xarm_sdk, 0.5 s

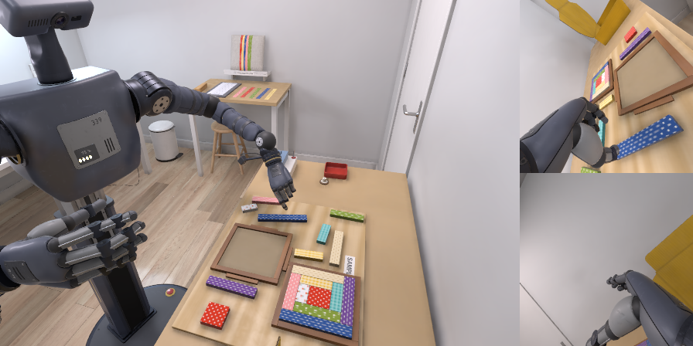R 494 -166 482, 10 99 5, 96 -11 26, 96, tips 15 -12 123, 21 106 124, 4 106 125, -13 107 122, -28 104 102. L 433 414 101, 30 15 -94, -63 77 -8, 28, tips 15 -17 124, 15 -76 125, 6 -44 75, -10 -40 66, -22 -39 60. Base. Camera 860 -313 751, -50 69 -53, 82 57 -3
right.set_servo_cartesian([494.4, -165.5, 482.5, 79.8, -74.6, -176.1])
right.set_gripper_position(850)
right.move_thumb(14.9, -12.0, 123.1)
right.move_index(21.1, 105.6, 124.2)
right.move_middle(3.9, 106.3, 125.3)
right.move_ring(-12.5, 106.7, 121.6)
right.move_little(-28.1, 104.4, 102.2)
left.set_servo_cartesian([433.4, 414.0, 101.0, -175.2, 19.3, -139.4])
left.set_gripper_position(246)
left.move_thumb(14.7, -17.1, 124.1)
left.move_index(15.1, -75.9, 125.0)
left.move_middle(6.2, -43.8, 74.6)
left.move_ring(-9.8, -40.3, 66.3)
left.move_little(-21.6, -38.9, 60.0)
base.move(0.0, 0.0, 0.0)

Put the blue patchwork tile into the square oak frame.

right.set_servo_cartesian([494.6, -165.7, 482.4, 79.8, -74.6, -176.0])
left.set_servo_cartesian([419.8, 421.5, 49.6, -177.7, 22.6, -147.5])
left.set_gripper_position(247)
left.move_thumb(14.4, -17.1, 124.3)
left.move_index(15.6, -75.8, 125.2)
left.move_middle(6.1, -43.8, 74.7)
left.move_ring(-9.8, -40.3, 66.8)
left.move_little(-21.4, -38.9, 60.1)
base.move(-0.2, 0.0, 0.0)
